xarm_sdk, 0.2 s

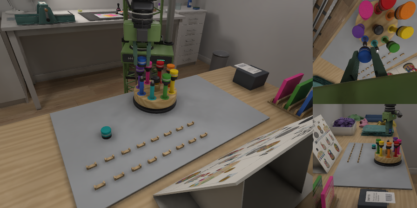R 775 52 181, 0 0 -100, -7 100 0, 30. Base. Camera 1386 93 442, -82 3 -57, -1 100 6
arm.set_servo_cartesian([775.0, 51.7, 181.2, 179.8, 0.0, -175.8])
arm.set_gripper_position(248)
base.move(0.0, 0.0, 0.0)

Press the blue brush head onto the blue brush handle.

arm.set_servo_cartesian([775.0, 51.7, 165.1, 179.8, 0.1, -175.8])
arm.set_gripper_position(0)
